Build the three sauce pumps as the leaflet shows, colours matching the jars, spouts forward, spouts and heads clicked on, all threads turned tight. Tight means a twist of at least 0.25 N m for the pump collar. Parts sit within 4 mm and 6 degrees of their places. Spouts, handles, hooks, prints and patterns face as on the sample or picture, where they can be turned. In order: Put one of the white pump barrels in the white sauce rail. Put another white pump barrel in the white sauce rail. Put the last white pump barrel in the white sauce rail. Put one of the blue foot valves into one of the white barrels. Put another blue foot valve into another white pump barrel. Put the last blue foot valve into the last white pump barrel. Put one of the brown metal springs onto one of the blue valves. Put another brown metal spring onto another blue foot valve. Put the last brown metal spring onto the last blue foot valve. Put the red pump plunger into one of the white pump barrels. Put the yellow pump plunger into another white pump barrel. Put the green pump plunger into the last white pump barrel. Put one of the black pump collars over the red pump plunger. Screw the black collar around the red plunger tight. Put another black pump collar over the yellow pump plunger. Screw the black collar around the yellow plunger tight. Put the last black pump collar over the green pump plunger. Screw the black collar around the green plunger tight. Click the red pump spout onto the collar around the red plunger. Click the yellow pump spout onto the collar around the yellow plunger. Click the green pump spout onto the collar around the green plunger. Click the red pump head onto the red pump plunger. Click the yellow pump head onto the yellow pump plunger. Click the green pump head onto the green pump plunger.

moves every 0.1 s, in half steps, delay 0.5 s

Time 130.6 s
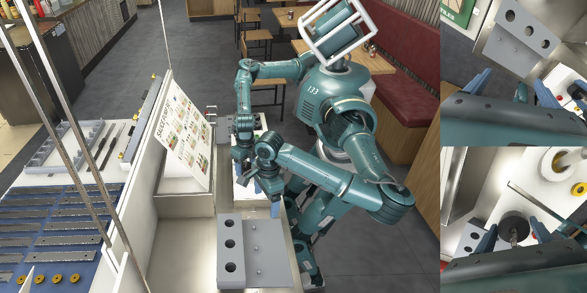C538 R511692458499600500555500583067e520623531 L524669396500600501466500594090e589633363

R500500500500390500500
R500500500500390500500
R500500500500392500500e499506502
R498500499500390500500
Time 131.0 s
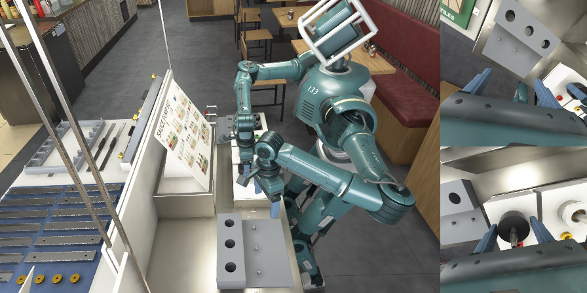C538 R512692458499600500477500597067e519625532 L524669396500600501466500594090e589633363

R500500500500390500500
R500500500500390500500e499504504
R499500502500390500500
R500500500500390500500
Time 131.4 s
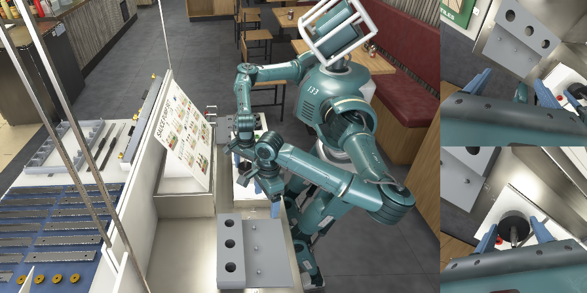C538 R512692458499600500413499550067e519627532 L524669396500600501466500594090e589633363

R500500500500392500500e500504500
R500500500500392500500
R500500500500390500500
R500500500500390500500e500502500
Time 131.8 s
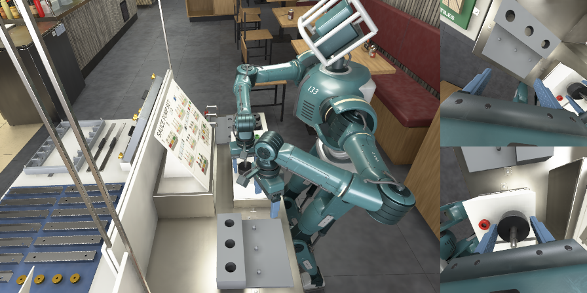C538 R511692458499600500402499480067e519628532 L524669396501600500466500594090e589633363

R500500500500390500500
R500500500500392500500
R500502500500390500500e500500500
R498500499498390499500
